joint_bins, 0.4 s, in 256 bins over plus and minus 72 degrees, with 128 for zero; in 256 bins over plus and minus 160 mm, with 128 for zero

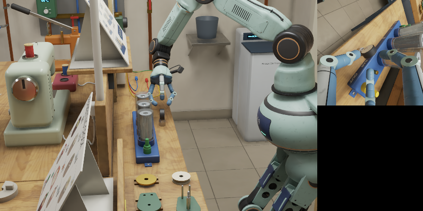R joints 37 51 89 45 75 -93, 437 -146 61, 5 76 -64, 88 27 39, 44, tips 0 -30 147, 26 15 147, -26 15 147. Torso joints 291. Base. Camera 603 1614 747, -8 -93 -37, -100 9 -2

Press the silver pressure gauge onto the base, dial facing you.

122 131 131 132 122 125 79 128 128 128 128 128 128 128 128 128 128 128 128 128
